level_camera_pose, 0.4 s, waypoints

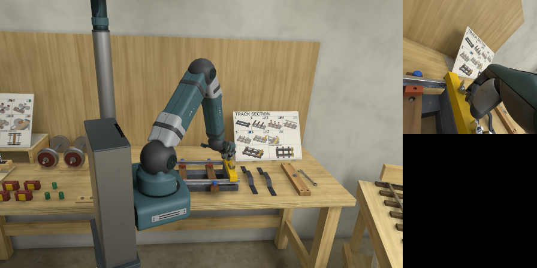R 165 656 1320, 12 94 31, 57 -32 76, 0, tips 21 44 80, 16 55 127, 6 44 75. Base. Camera 781, 1 37 93, 100 -4 0
R541664580512594531557468576000t500500500i500500500m500500500 B500500500

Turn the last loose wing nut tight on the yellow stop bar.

R536664588510594532552468579000i501492498m500499500 B499500500
